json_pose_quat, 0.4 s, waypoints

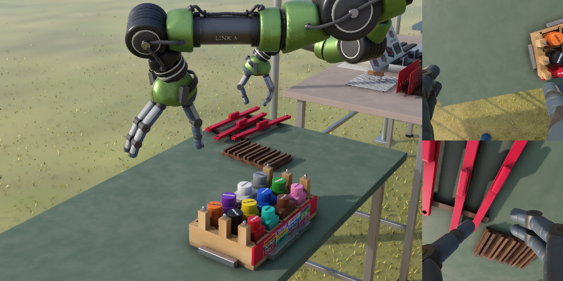R 358 -668 906, 4 11 -99, -92 38 0, 45, tips 0 -32 145, 12 31 147, -12 31 147. L 736 88 1092, 17 -2 -99, -92 -36 -15, 126, tips 0 75 145, 12 -74 147, -12 -74 147. Base. Camera 829 1111 1529, -16 -91 -39, -98 18 -1
{"right": {"position": [0.358, -0.668, 0.906], "rotation": [0.048, -0.555, 0.830, 0.034], "gripper": 0.045, "thumb": [0.000, -0.032, 0.145], "index": [0.012, 0.031, 0.147], "middle": [-0.012, 0.031, 0.147]}, "left": {"position": [0.736, 0.088, 1.092], "rotation": [0.038, -0.820, 0.566, -0.076], "gripper": 0.126, "thumb": [0.000, 0.075, 0.145], "index": [0.012, -0.074, 0.147], "middle": [-0.012, -0.074, 0.147]}, "base": [0.000, 0.000, 0.000]}

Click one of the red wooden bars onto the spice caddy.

{"right": {"position": [0.325, -0.694, 0.874], "rotation": [0.063, -0.296, 0.953, 0.028]}}
